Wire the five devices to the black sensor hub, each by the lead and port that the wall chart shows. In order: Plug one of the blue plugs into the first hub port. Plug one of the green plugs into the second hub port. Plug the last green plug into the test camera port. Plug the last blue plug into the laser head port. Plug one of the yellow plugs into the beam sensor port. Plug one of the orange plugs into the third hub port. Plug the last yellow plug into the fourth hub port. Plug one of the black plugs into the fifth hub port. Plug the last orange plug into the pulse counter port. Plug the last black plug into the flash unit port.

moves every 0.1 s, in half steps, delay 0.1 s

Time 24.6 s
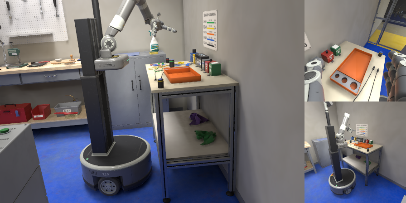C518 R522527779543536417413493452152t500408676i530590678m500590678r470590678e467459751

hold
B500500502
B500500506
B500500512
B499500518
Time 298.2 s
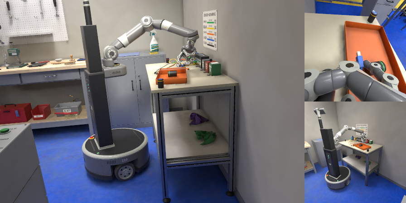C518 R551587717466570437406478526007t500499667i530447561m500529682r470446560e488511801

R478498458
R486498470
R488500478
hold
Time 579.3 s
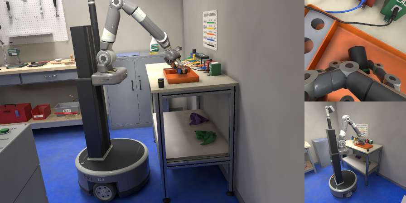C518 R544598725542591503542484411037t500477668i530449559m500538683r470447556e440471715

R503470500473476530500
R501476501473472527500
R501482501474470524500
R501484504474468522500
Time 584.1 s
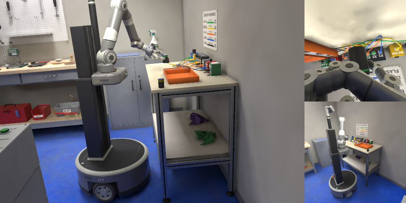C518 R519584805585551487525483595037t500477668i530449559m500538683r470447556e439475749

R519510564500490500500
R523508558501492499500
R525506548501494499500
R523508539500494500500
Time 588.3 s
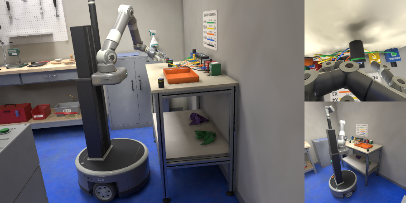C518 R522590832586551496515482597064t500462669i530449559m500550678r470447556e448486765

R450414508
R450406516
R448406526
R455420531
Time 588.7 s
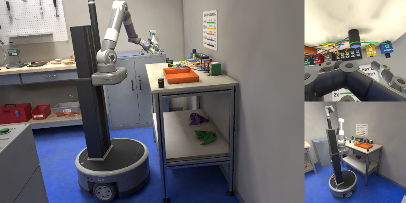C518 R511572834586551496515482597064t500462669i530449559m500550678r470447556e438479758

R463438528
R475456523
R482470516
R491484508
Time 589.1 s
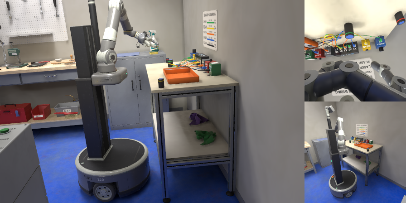C518 R502558840586552496515482597064t500462669i530449559m500550678r470447556e433476756

hold
hold
Ri500502497m500501500r500502497
Rt500494504i500495521m500506502r500495521
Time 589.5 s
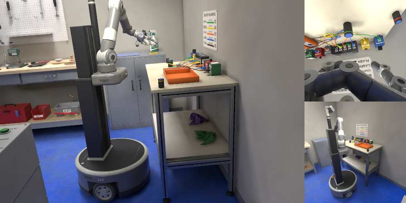C518 R501556841586551496515482597064t500462669i530449559m500550678r470447556e432476756

Rt500477510i500510579m500515502r500508579
Rt500460509i500565618m500529501r500560619
Rt500455503i500644593m500529499r500637599
Rt500470499i500632545r500635549
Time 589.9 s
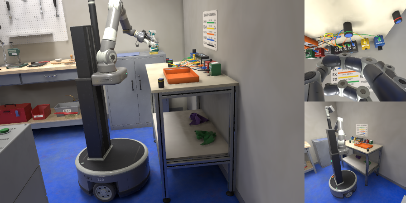C518 R501556841586551496515482597115t500434679i530474659m500573681r470469656e432476756

Rt500481497m500513498
Ri500533492r500540492
Rr500515495
hold
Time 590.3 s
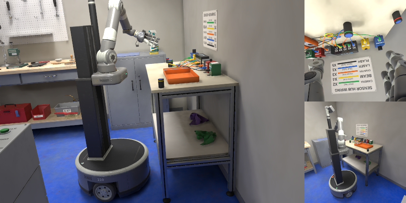C518 R501556841586551496515482597152t500408676i530587680m500591678r470587680e432476756

hold
hold
hold
hold
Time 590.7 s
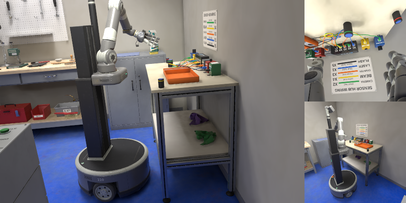C518 R501556841586551496515482597152t500408676i530590679m500591678r470590678e432476756

hold
hold
hold
hold
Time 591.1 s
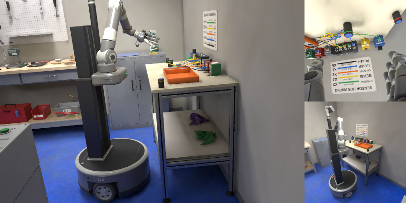C518 R501556841586551496515482597152t500407676i530590679m500591678r470590678e432476756

done
